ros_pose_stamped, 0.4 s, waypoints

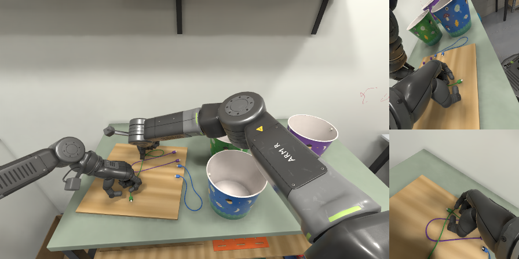R 655 -71 36, 5 12 -99, 91 -41 0, 9, tips 17 30 107, 18 65 108, 7 43 74, -10 40 66, -22 40 59. L 495 21 36, -12 -1 -99, 0 100 -1, 9, tips 18 -30 106, 18 -64 107, 6 -43 74, -10 -40 66, -22 -39 60. Base. Camera 91 -34 567, 72 -33 -61, -40 -92 1
right_pose: {position: {x: 0.6546, y: -0.0713, z: 0.0356}, orientation: {x: -0.837, y: -0.543, z: -0.054, w: 0.036}}
right_gripper: {position: 0.0094}
right_thumb: {thumb_x: 0.0174, thumb_y: 0.0296, thumb_z: 0.1065}
right_index: {index_x: 0.0175, index_y: 0.0647, index_z: 0.1077}
right_middle: {middle_x: 0.0065, middle_y: 0.0434, middle_z: 0.0736}
right_ring: {ring_x: -0.0100, ring_y: 0.0403, ring_z: 0.0659}
right_little: {little_x: -0.0216, little_y: 0.0395, little_z: 0.0594}
left_pose: {position: {x: 0.4952, y: 0.0211, z: 0.0359}, orientation: {x: -0.002, y: -0.998, z: 0.005, w: 0.060}}
left_gripper: {position: 0.0086}
left_thumb: {thumb_x: 0.0175, thumb_y: -0.0300, thumb_z: 0.1059}
left_index: {index_x: 0.0180, index_y: -0.0639, index_z: 0.1074}
left_middle: {middle_x: 0.0061, middle_y: -0.0434, middle_z: 0.0742}
left_ring: {ring_x: -0.0098, ring_y: -0.0403, ring_z: 0.0661}
left_little: {little_x: -0.0216, little_y: -0.0391, little_z: 0.0599}
base: {forward: 0.0000, left: 0.0000, turn_left: 0.000}

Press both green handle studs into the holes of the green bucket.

right_pose: {position: {x: 0.6545, y: -0.0707, z: 0.0353}, orientation: {x: -0.862, y: -0.504, z: -0.052, w: 0.030}}
right_gripper: {position: 0.0099}
right_thumb: {thumb_x: 0.0176, thumb_y: 0.0285, thumb_z: 0.1065}
right_index: {index_x: 0.0174, index_y: 0.0643, index_z: 0.1073}
right_middle: {middle_x: 0.0065, middle_y: 0.0436, middle_z: 0.0737}
right_ring: {ring_x: -0.0100, ring_y: 0.0403, ring_z: 0.0657}
right_little: {little_x: -0.0214, little_y: 0.0395, little_z: 0.0594}
left_pose: {position: {x: 0.4953, y: 0.0207, z: 0.0360}, orientation: {x: -0.002, y: -0.998, z: 0.004, w: 0.060}}
left_thumb: {thumb_x: 0.0181, thumb_y: -0.0289, thumb_z: 0.1063}
left_index: {index_x: 0.0176, index_y: -0.0644, index_z: 0.1079}
left_middle: {middle_x: 0.0060, middle_y: -0.0436, middle_z: 0.0751}
left_ring: {ring_x: -0.0098, ring_y: -0.0398, ring_z: 0.0662}
left_little: {little_x: -0.0214, little_y: -0.0391, little_z: 0.0602}
base: {forward: -0.0007, left: -0.0006, turn_left: 0.000}
